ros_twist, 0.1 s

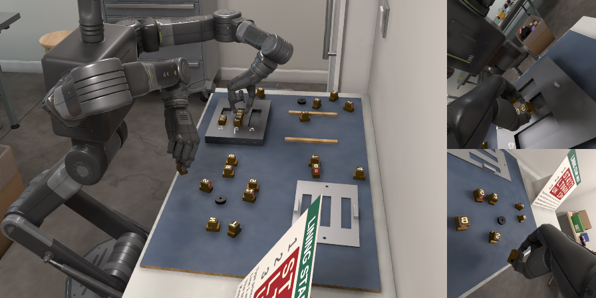R 325 -252 972, -23 -16 -96, 62 -79 -2, 7, tips 15 30 125, 16 60 126, 6 45 63, -10 43 56, -22 42 51. L 415 102 934, -3 -16 -99, 100 0 -3, 11, tips 16 -28 124, 15 -63 126, 7 -45 63, -10 -43 56, -22 -42 51. Base. Camera 639 -1217 1670, -18 82 -55, 98 18 -5

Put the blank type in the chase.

right_twist: {linear: {x: 0.034, y: 0.276, z: -0.001}, angular: {x: 0.00, y: 0.11, z: 0.73}}
right_gripper: {position: 0.000}
right_thumb: {thumb_x: 0.000, thumb_y: 0.000, thumb_z: 0.000}
right_index: {index_x: 0.000, index_y: 0.000, index_z: 0.000}
right_middle: {middle_x: 0.000, middle_y: 0.000, middle_z: 0.000}
right_ring: {ring_x: 0.000, ring_y: 0.000, ring_z: 0.000}
right_little: {little_x: 0.000, little_y: 0.000, little_z: 0.000}
left_twist: {linear: {x: 0.011, y: 0.033, z: 0.117}, angular: {x: 0.06, y: -0.04, z: 0.36}}
left_gripper: {position: 0.015}
left_thumb: {thumb_x: 0.000, thumb_y: 0.015, thumb_z: -0.002}
left_index: {index_x: 0.000, index_y: -0.024, index_z: -0.001}
left_middle: {middle_x: 0.000, middle_y: 0.000, middle_z: 0.000}
left_ring: {ring_x: 0.000, ring_y: 0.000, ring_z: 0.000}
left_little: {little_x: 0.000, little_y: 0.000, little_z: 0.000}
cmd_vel: {linear: {x: 0.000, y: 0.000}, angular: {z: 0.00}}
